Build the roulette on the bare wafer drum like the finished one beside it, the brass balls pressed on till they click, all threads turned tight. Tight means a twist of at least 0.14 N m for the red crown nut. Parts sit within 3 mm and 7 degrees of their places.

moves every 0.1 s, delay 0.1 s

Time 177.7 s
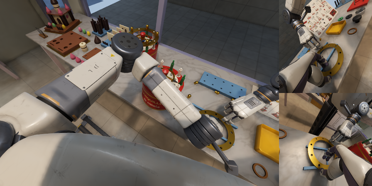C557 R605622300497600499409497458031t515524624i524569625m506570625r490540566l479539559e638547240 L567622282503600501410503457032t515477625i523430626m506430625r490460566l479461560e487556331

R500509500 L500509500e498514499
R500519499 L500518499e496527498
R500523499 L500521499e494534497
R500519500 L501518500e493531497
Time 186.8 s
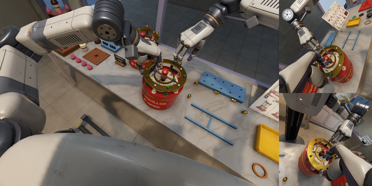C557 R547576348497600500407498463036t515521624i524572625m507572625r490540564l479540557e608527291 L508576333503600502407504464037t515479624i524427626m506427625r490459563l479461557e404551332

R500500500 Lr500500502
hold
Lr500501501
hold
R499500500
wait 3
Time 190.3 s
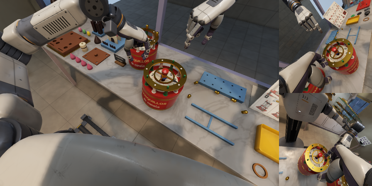C557 R550553347497600500407497464040t515508625i516582626m506544575r490540566l478540559e607520288 L495573351502600501404502472037t515479624i524427626m506427625r490460566l479461559e395551326

R537464489500501499500t500509500i500489500e508487485 L466491545500507502500
R540500489t500509500i500495500e519503483 L474492535500505502500
R532535491500501499500t500500499i500497499e525517485 L484494524500504501500
R518559495t500506498i500491498m500500498r500501499l501500499e523526490 L493497512
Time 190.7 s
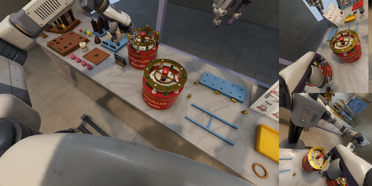C557 R564542343499600500406499465020t515521625i516569626m506544575r490540566l478540559e613517282 L480568370500600500402500482037t515479624i524427626m506427625r490460566l479461559e394550325

R506565498t500502500i499498500m500500499r499500500l501500500e518528494 L497500504
R501568499t500509499i500495499m500500499r500500499l500500499e514528496
R501567500t501512498i501491498m500500497r500500497l500500497e510527500
R502568499t500501500i500501500m500500501r500500501l500500501e508528501
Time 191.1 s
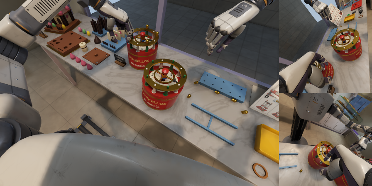C557 R568568342499600500406499465012t515527624i516564625m506543573r490540565l479540559e619529280 L479568372500600500401500483037t515479624i524427626m506427625r490460566l479461559e394550325

R501568499i499506501e506530502
R502568499i499508502r500500502l500500502e504530503
R501567500e502527502
R501564499500501499500
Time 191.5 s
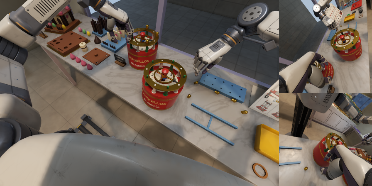C557 R568596342499600500406499465014t515526624i515567625m506544574r490540566l479539559e620541281 L479568372500600500401500483037t515479624i524427626m506427625r490460566l479461559e394550325

R501560497
R503547496
R503531495
R501514497e501504499 L500500500
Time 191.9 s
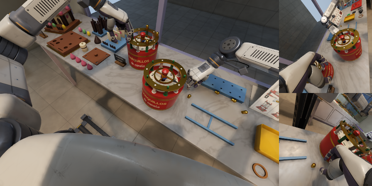C557 R569619341500600499406500466015t515526624i515568626m506544574r490540566l479540559e620550281 L479568372500600500401500483037t515479624i524427626m506427625r490460566l479461559e394550325

R500505498
hold
hold
R502510496
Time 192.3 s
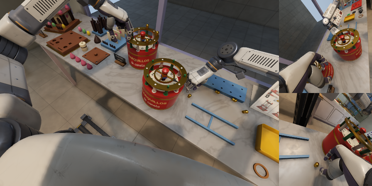C557 R569620340500600500406500466015t515526624i515568626m506544574r490540566l479540559e621549281 L479567372500600500401500483037t515479624i524427626m506427625r490460566l479461559e394550325

R503520492
R503525492
R502522496t500504500i500494500
R501514499
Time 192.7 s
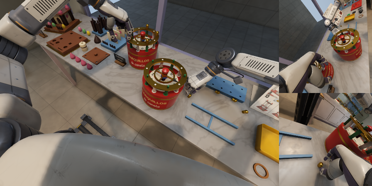C557 R570628337500600499406500466015t515526624i515568626m506544574r490540566l479540559e621554280 L479567372500600500401500483037t515479624i524427626m506427625r490460566l479461559e394550325

Rt500504500i500494500
Rt500504500i501494500
Ri501494500
Rt500501500i500496499
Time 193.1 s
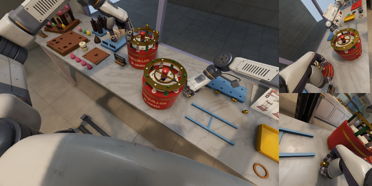C557 R570630337500600500406500466008t515530624i516561626m506543574r490540566l479540559e621554280 L479567372500600500401500483037t515479624i524427626m506427625r490460566l479461559e394550325

Rt500506498i500493497m500500498r500500498l500500499
Rt501511497i501490496m500500497r500500497l501500497
Rt501512496i502490496r500500497
Rt501513497i502490497m500500497r500500497
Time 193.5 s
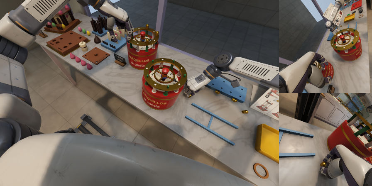C557 R570630337500600500406500466006t515530624i516559625m506544572r490540564l479540558e621554280 L479567372500600500401500483037t515479624i524427626m506427625r490460566l479461559e394550325

R500497500m500500497r500500497l500500498
R500487500t501512497m500500497r500500497l500500498e501491499
R499472500m500500497r500500497l500500498e503482497
R499454500i501488496m500500497r500500497l500501498e505476495
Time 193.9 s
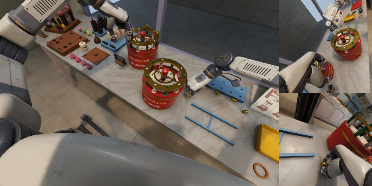C557 R570628337500600500406500466006t515531624i516560626m506544569r490540560l479540555e622552279 L479568372500600500401500483037t515479624i524427626m506427625r490460566l479461559e394550325

R500441499e506474492
R500431501m500500497r500501498l500501498e504470493
R497431501e501470495
R489432504e495471502
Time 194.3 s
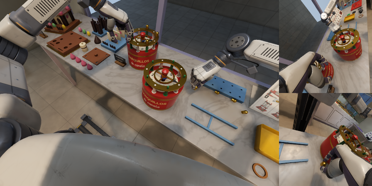C557 R570603338500600500406500466006t515531624i516560625m506544565r491540558l478541553e623540277 L479568372500600500401500483037t515479624i524427626m506427625r490460566l479461559e394550325

R479436508m500501498r499501499l500501499e489472508
R463448514e479475520
R449464519e470481530
R439480523r500502499l500500499e463487535
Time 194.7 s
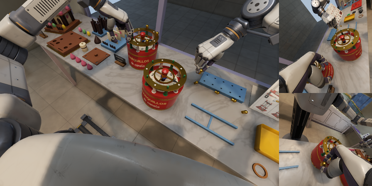C557 R562581341500600500406500466006t515531624i516560625m506545563r490541557l478542552e619532281 L479568372500600500401500483037t515479624i524427626m506427625r490460566l479461559e394550326

R435492525e459495536
R433498525e454497536
R435500524e451499533
R440501522e452501528
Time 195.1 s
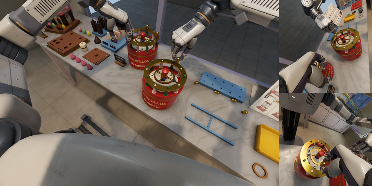C557 R532575351500600499406500466006t515531624i516560625m506545563r490543556l478542551e597528299 L479568372500600500401500483037t515479624i524427626m506427625r490460566l479461559e394550325

R449502518e459510523
R468508512e475514514
R488514505
R499511501
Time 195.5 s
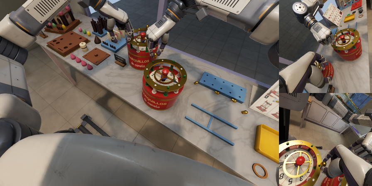C557 R515577358501600499406500466006t515531624i516560625m506545563r490543556l478542551e585532306 L479568372500600500401500483037t515479624i524427626m506427625r490460566l479461559e395550325

R501504500501500501500
hold
R500500500
hold
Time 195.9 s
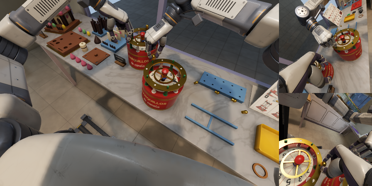C557 R514579358500600500406500466006t515531624i516560625m506545563r490543556l478542551e585533306 L479568372500600500401500483037t515479624i524427626m506427625r490460566l479461559e394550325

R500502500
R499503500
R499505500
R499505500
